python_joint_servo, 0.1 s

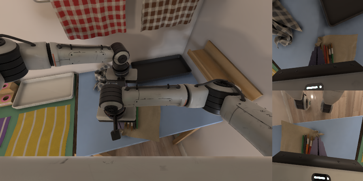R joints 59 2 -89 99 58 -94 96, 313 67 35, 2 0 -100, 2 100 0, 2. L joints 81 16 -105 78 86 -72 -118, 487 61 33, -2 0 -100, -3 -100 0, 2. Torso joints 376. Base. Head 0 56. Camera 141 0 573, 56 0 -83, 0 -100 0
right.servo_j([1.027, 0.041, -1.548, 1.724, 1.012, -1.649, 1.674])
right.gripper.move(0.002)
left.servo_j([1.414, 0.279, -1.827, 1.362, 1.497, -1.253, -2.063])
left.gripper.move(0.002)
torso.move(0.376)
base.move(0.000, 0.000, 0.000)
head.move(0.000, 0.976)

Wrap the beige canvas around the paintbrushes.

right.servo_j([1.029, 0.061, -1.544, 1.750, 1.016, -1.657, 1.676])
right.gripper.move(0.000)
left.servo_j([1.415, 0.262, -1.822, 1.353, 1.499, -1.260, -2.058])
left.gripper.move(0.000)
